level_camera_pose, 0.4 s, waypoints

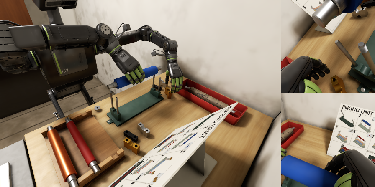R -3 310 549, 34 90 27, 62 0 -79, 37, tips 15 20 124, 22 73 126, 4 72 126, -13 69 122, -28 71 109. L 182 435 659, -1 100 1, -26 -1 97, 74, tips 15 -2 125, 21 -91 126, 4 -91 125, -13 -92 122, -27 -93 108. Base. Camera 1321, 2 60 80, 100 -3 0
R499577387534590527562500421037t500500500i500500500m500500500r500500500l500500500 L546609415499600501474499597074t500500500i500500500m500500500r500500500l500500500 B500500500

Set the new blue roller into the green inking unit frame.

R500600389533590528566499425022t500530491i499483496m500491497r500496499l501498500
